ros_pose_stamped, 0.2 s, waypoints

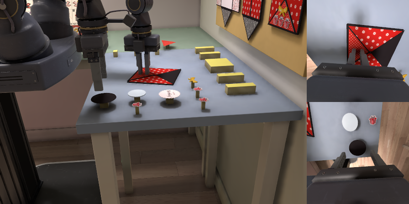R 291 -271 78, 0 1 -100, 0 -100 -1, 78. L 404 -40 17, 0 0 -100, 95 -31 0, 14. Camera 399 -920 313, 3 90 -43, 100 -6 -4
right_pose: {position: {x: 0.2914, y: -0.2714, z: 0.0775}, orientation: {x: -1.000, y: 0.001, z: -0.001, w: 0.003}}
right_gripper: {position: 0.0776}
left_pose: {position: {x: 0.4041, y: -0.0404, z: 0.0172}, orientation: {x: 0.808, y: 0.589, z: 0.002, w: 0.001}}
left_gripper: {position: 0.0137}

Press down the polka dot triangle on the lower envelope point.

right_pose: {position: {x: 0.2919, y: -0.2717, z: 0.0774}, orientation: {x: -1.000, y: 0.001, z: -0.001, w: 0.002}}
left_pose: {position: {x: 0.4048, y: -0.0358, z: 0.0218}, orientation: {x: 0.808, y: 0.589, z: 0.003, w: 0.001}}
